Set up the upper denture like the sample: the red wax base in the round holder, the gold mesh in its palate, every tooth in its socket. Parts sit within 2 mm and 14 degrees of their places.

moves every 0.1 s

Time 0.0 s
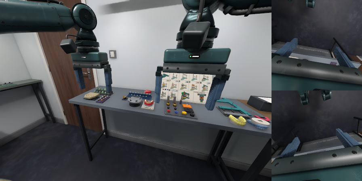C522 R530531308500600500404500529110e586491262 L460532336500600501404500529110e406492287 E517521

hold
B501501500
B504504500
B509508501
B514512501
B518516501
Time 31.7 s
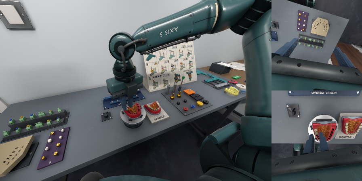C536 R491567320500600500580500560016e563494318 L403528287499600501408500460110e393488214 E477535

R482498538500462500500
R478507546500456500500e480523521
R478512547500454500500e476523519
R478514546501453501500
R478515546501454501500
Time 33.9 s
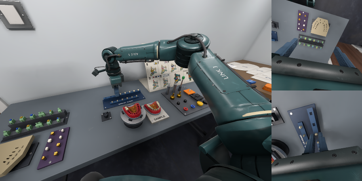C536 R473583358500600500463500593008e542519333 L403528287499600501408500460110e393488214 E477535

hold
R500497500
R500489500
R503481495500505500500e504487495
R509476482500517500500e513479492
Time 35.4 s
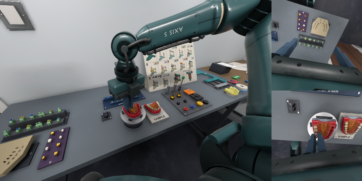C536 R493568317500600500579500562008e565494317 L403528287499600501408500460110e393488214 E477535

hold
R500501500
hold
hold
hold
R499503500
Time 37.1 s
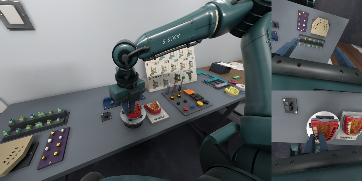C536 R493572317500600500579500562015e564495318 L403528287499600501408500460110e393488214 E477535

R499498500
R499489501500499500500
R498481506500495500503
R494484522500482501500
R488493539500468501500
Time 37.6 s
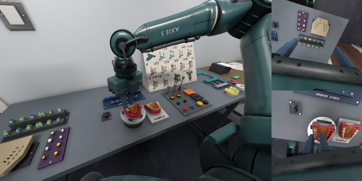C536 R492566321500600500571500570018e565496319 L403528287499600501408500460110e393488214 E477535

R485502550500459500500e486521519
R483508552500456500500e481522519
R483513553501455500500e479524519
R483516553501455500500e477526518
R485518550501457500500e477526516
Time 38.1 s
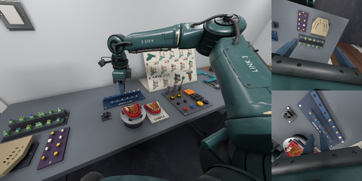C536 R483571350500600499495501600018e555508329 L403528287499600501408500460110e393488214 E477535

R486519545501461501500e478525513
R490519530501474501500
R495517515501487500500
R498511505501495500500
R499506501
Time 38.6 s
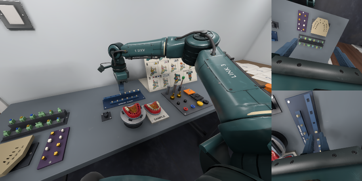C536 R479579361500600500462500593018e548517333 L403528287499600501408500460110e393488214 E477535

hold
R500500500
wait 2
R500504500
R500507500
R500509500
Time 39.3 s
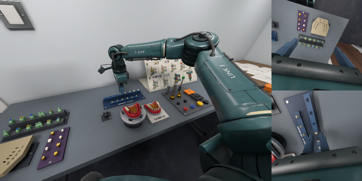C536 R479581361500600500463500593018e548518333 L403528287499600501408500460110e393488214 E477535

R500507500500500500490
hold
hold
hold
R500499500
R500491500500500500497
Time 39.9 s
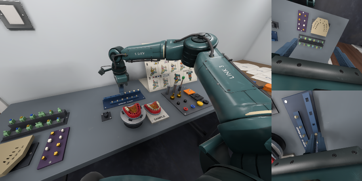C536 R479583361500600500463500593008e548519334 L403528287499600501408500460110e393488214 E477535

R501483497500502500500
R505477484500512500500
R511475469500524500500
R515475456500534500500e524473486
R517478449500539500500e525471483
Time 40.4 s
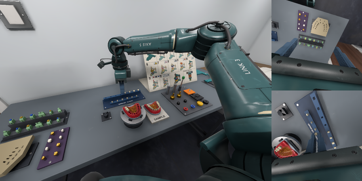C536 R483572350500600501492499600007e555510330 L403528287499600501408500460110e393488214 E477535

R519483445499542500500e525472481
R520487443499543500500
R519492444499543500500
R517497449499539499500
R513504463499529499500
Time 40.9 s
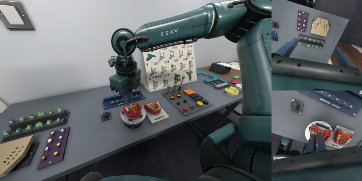C536 R493566322500600501561500579007e566498320 L403528287499600501408500460110e393488214 E477535

R508509478499517500500e503491491
R503508490499508500500e500496496
R500505497
hold
hold
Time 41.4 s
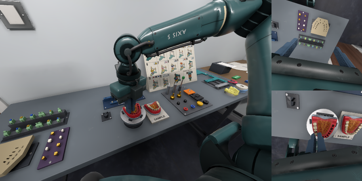C536 R494569315500600500573500568007e567495318 L403528287499600501408500460110e393488214 E477535

hold
R500503500
R500506500
R500506500
R500505500
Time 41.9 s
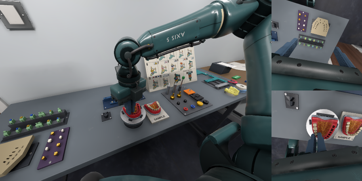C536 R494571316500600500573500568007e566496318 L403528287499600501408500460110e393488214 E477535

R500504500
R500504500
hold
hold
R500501500500500500508
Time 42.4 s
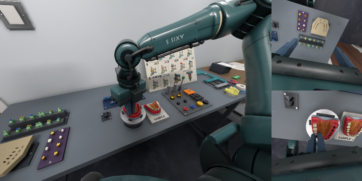C536 R494572316500600500573500568007e566496319 L403528287499600501408500460110e393488214 E477535

hold
hold
hold
R500498500
R499490500500499500500
R497482503500496500496
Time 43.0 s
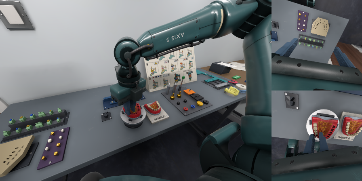C536 R494569316500600500572500569015e566496318 L403528287499600501408500460110e393488214 E477535

R488484515500483500500
R478492528500469500500
R472502535500461500500e475516518
R470508537500458500500e472518518
R470516538500457501500e470523518
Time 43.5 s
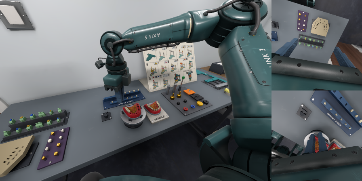C536 R482568331500600500521500598011e557502325 L403528287499600501408500460110e393488214 E477535

R470522538500458501500
R472525536501460501500
R475525531501465501500
R484523520501477501500
R492519510501488500500
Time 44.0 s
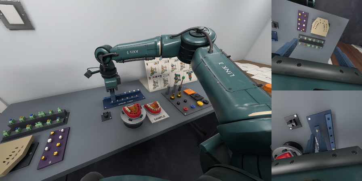C536 R470580346500600500464500593011e543515332 L403528287499600501408500460110e393488214 E477535

R498511503
R499505500
R500501500500500501500
hold
R500500500
